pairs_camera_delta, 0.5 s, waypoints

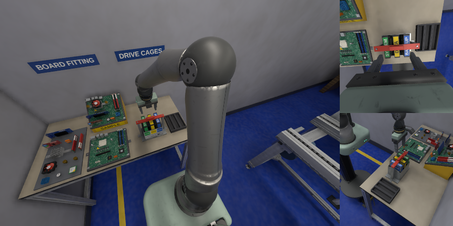R -133 -20 707, -6 55 83, 93 -27 24, 76. Camera 783, 0 -67 -74

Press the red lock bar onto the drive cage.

position x=+1 y=-12 z=-17 rotation rx=-0.2 ry=+0.0 rz=-0.1
